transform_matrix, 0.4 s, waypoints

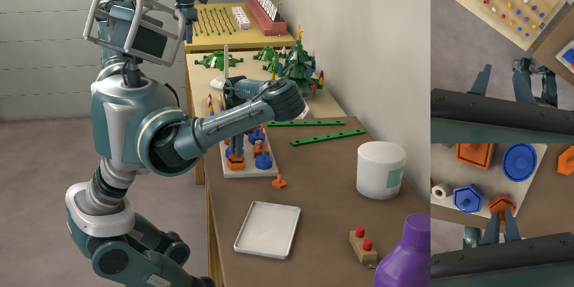R 308 -93 74, 0 0 -100, 14 -99 0, 12. L 379 443 283, -1 0 -100, 0 -100 0, 40. Base. Camera -409 -1443 862, 39 81 -45, 90 -44 -1
right matrix: 0.990 0.141 -0.004 0.308 0.141 -0.990 -0.002 -0.093 -0.004 0.001 -1.000 0.074; gripper: 0.012
left matrix: 1.000 0.001 -0.006 0.379 0.001 -1.000 0.002 0.443 -0.006 -0.002 -1.000 0.283; gripper: 0.040
base: 0.000 0.000 0.000

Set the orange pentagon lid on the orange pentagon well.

right matrix: 0.990 0.141 0.003 0.307 0.141 -0.990 0.003 -0.093 0.003 -0.002 -1.000 0.060; gripper: 0.009
left matrix: 1.000 0.001 -0.006 0.379 0.001 -1.000 0.003 0.443 -0.006 -0.003 -1.000 0.282
